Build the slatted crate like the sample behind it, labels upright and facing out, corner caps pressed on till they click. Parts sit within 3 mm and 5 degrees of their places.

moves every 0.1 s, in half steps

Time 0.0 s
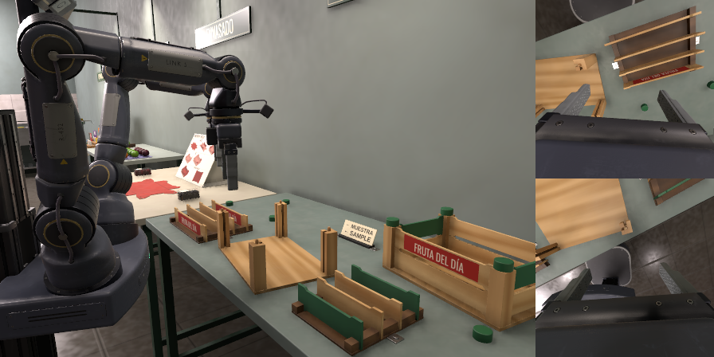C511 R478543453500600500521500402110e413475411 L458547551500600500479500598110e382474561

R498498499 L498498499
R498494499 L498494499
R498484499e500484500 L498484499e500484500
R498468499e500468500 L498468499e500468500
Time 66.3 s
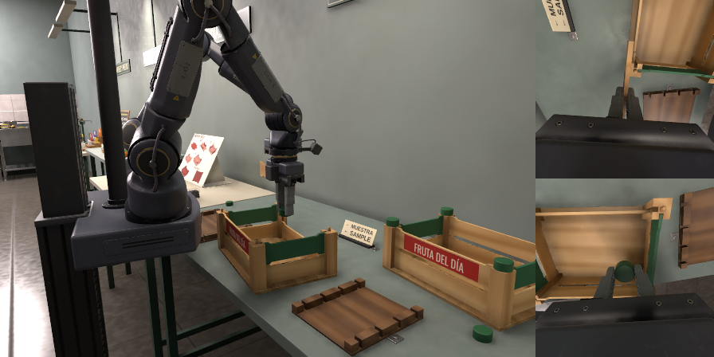C511 R509567474500600500546500411031e470450440 L511560542500600500408499460005e447456548

R507498371 L536498381
R508498383 L536500381
R506498400498500499500 L536500379
R502498434 L536502381
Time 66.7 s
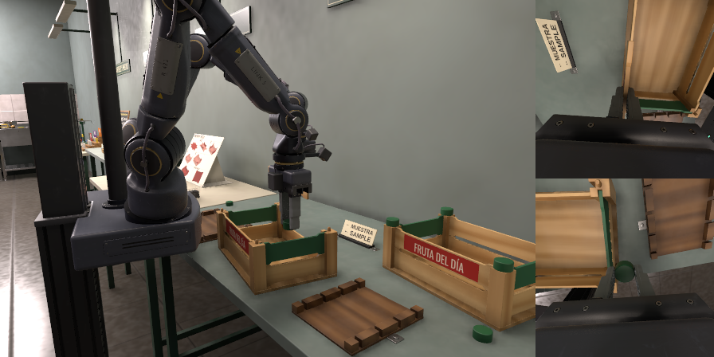C511 R511568450500600500546500411031e463449435 L519560518500600500408500460005e452463534

R500498464 L536506381
R497498487 L532524393
L526540410
L516540443
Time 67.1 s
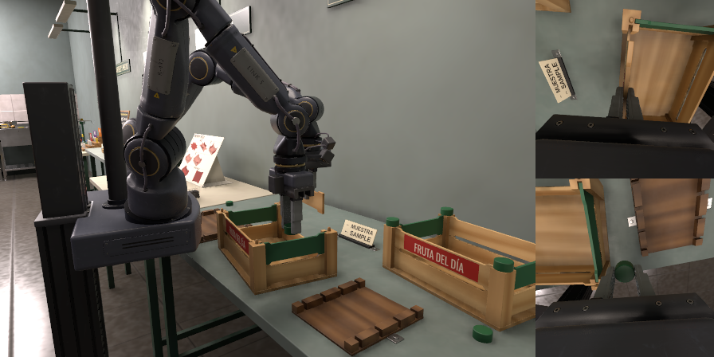C511 R511568445500600500546500411031e462449434 L525564497499600500408499460005e458476522

L507528468
hold
L498502499
R499498502
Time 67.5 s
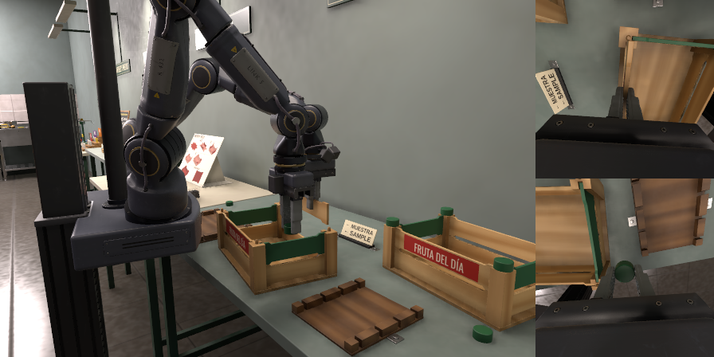C511 R511567445500600500546500411031e462449434 L527569491500600499408500460005e460480519

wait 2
R497498501
R496498503 L498498504
R496498504 L497498505
hold
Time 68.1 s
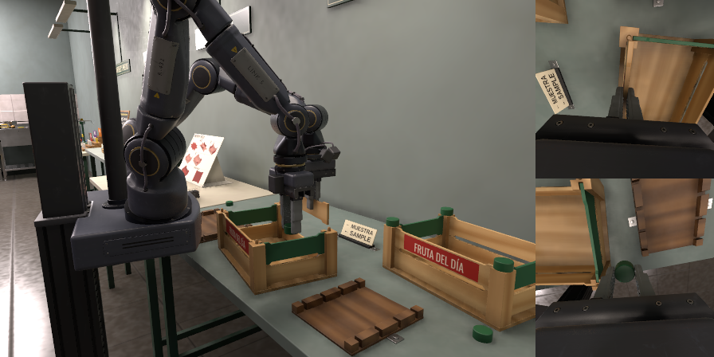C511 R511567446500600500546500411031e462449434 L527569491500600499408500460005e460480520

hold
hold
L496500503502500501500
L496504503
L496508503
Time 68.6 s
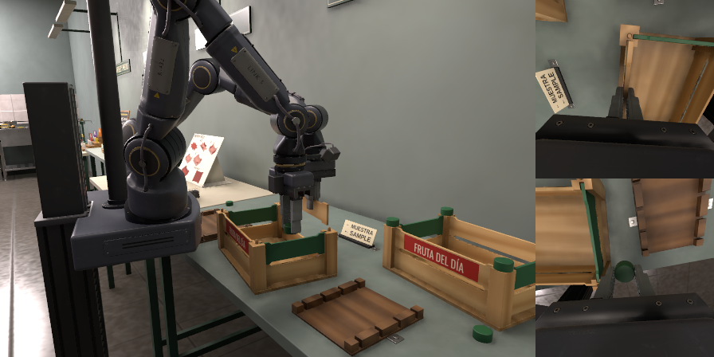C511 R511567446500600500546500411031e462449434 L527569492499600500408499460005e460481519

L496510503
L496510503
L497510501
L497510501
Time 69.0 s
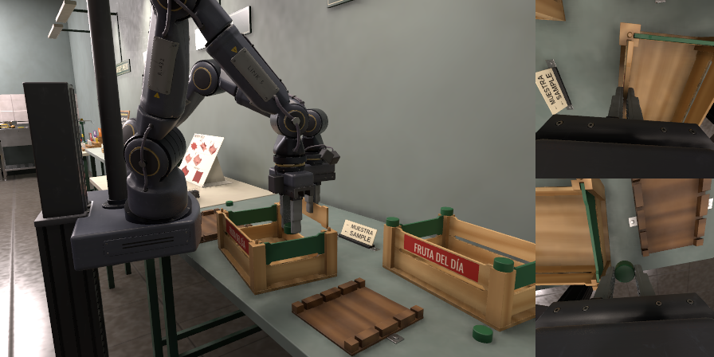C511 R511567446500600500546500411031e462449434 L527572492499600500408500460005e460482519

L497510501
L497512501
L497508501
L497504501
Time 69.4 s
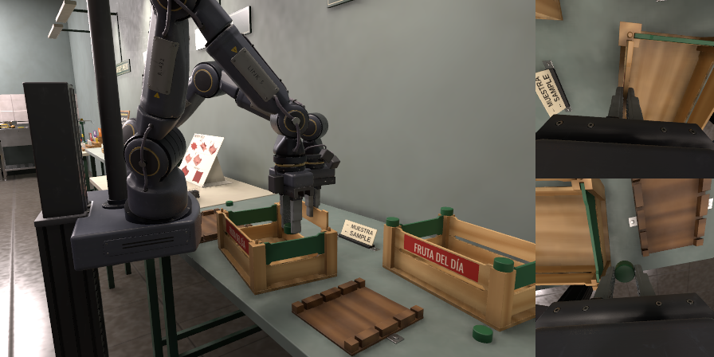C511 R511567446500600500546500411031e462449434 L527574492499600500408499460005e461483519

hold
hold
L496494503
L497488501
L497478501
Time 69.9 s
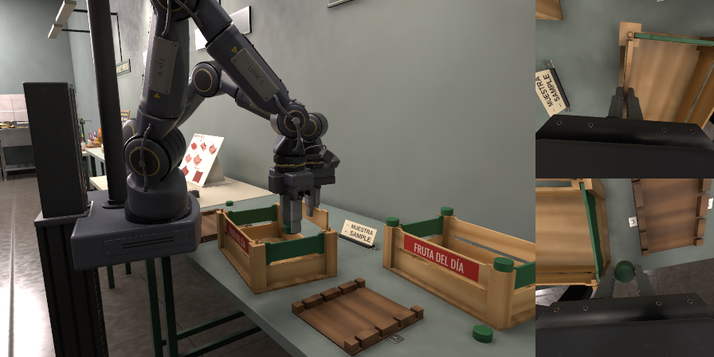C511 R511567446500600500546500411031e462449434 L527574492499600500408499460005e461482519

L497472501501500498500
L497474501
L497482501
hold
